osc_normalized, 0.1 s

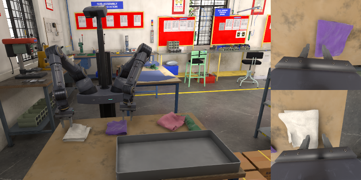R 490 -221 70, 0 4 -100, -2 -100 -4, 43. L 463 189 78, 0 -7 -100, -4 -100 7, 44. Base. Camera 1581 164 665, -95 7 -32, 9 100 -3

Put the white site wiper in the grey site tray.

[-0.002, -0.019, -0.007, 0.018, -0.002, 0.000, 0.09, 0.001, -0.007, -0.022, -0.005, 0.005, 0.020, 0.09, 0.000, 0.000, 0.000]
